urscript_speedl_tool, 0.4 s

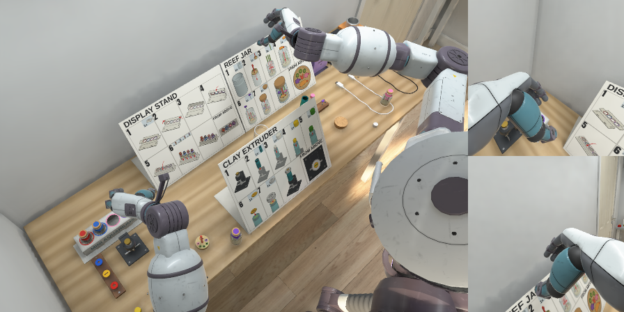R 106 815 1068, -60 68 42, 33 -27 91, 68, tips 22 14 153, 30 102 155, 6 102 155. L -306 985 527, -9 74 67, 99 2 11, 68, tips 21 -13 154, 30 -102 155, 5 -102 154. Base. Camera 1185, 0 83 56, 100 0 0

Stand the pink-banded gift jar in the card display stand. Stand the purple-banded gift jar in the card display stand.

speedl(in_tool([0.000, 0.000, 0.000, 0.00, 0.00, 0.00]), a=5) # right
rq_move(110) # right
set_thumb([0.000, 0.000, 0.000]) # right
set_index([0.000, 0.000, 0.000]) # right
set_middle([0.000, 0.000, 0.000]) # right
speedl(in_tool([0.000, 0.000, 0.000, 0.00, 0.00, 0.00]), a=5) # left
rq_move(109) # left
set_thumb([0.000, 0.000, 0.000]) # left
set_index([0.000, 0.000, 0.000]) # left
set_middle([0.000, 0.000, 0.000]) # left
set_base([-0.178, 0.150, -0.243])
